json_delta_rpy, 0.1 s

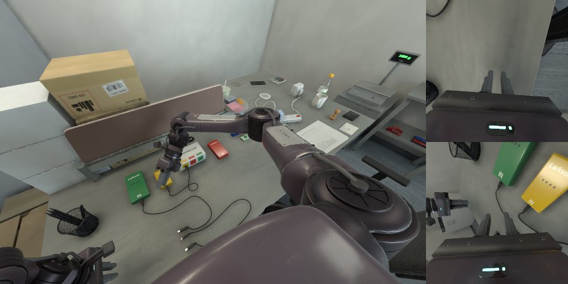R 469 -5 108, -32 65 -70, 45 -54 -71, 28. L 295 225 64, 0 -14 -99, -100 1 0, 17. Base. Camera 122 -34 666, 57 -37 -73, -54 -84 1

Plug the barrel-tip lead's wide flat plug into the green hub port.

{"right": {"position": {"x": 0.0, "y": -1.4, "z": 0.0}}, "left": {"position": {"x": -0.1, "y": -1.2, "z": 0.4}}, "base": {"forward": 0.0, "left": -19.6, "turn_left": 0.0}}
